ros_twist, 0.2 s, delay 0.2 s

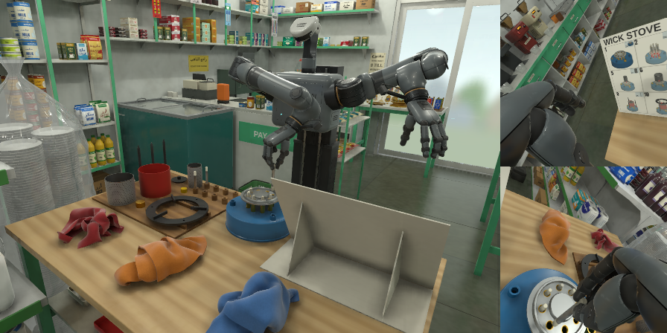R 526 124 226, 4 -4 -100, 79 -62 5, 0, tips 16 38 123, 24 57 125, 6 47 122, -14 43 56. L 399 522 332, 0 0 -100, -70 -71 0, 96, tips 17 13 122, 29 -106 123, 6 -107 125, -18 -107 121. Camera 1417 636 579, -78 -53 -33, -57 82 2

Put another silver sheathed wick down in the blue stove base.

right_twist: {linear: {x: 0.000, y: 0.002, z: -0.024}, angular: {x: 0.00, y: 0.00, z: 0.00}}
right_gripper: {position: 0.000}
right_thumb: {thumb_x: 0.000, thumb_y: 0.000, thumb_z: 0.000}
right_index: {index_x: 0.000, index_y: 0.000, index_z: 0.000}
right_middle: {middle_x: 0.000, middle_y: 0.000, middle_z: 0.000}
right_ring: {ring_x: 0.000, ring_y: 0.000, ring_z: 0.000}
left_twist: {linear: {x: 0.000, y: 0.000, z: 0.000}, angular: {x: 0.00, y: 0.00, z: 0.00}}
left_gripper: {position: 0.096}
left_thumb: {thumb_x: 0.000, thumb_y: 0.000, thumb_z: 0.000}
left_index: {index_x: 0.000, index_y: 0.000, index_z: 0.000}
left_middle: {middle_x: 0.000, middle_y: 0.000, middle_z: 0.000}
left_ring: {ring_x: 0.000, ring_y: 0.000, ring_z: 0.000}
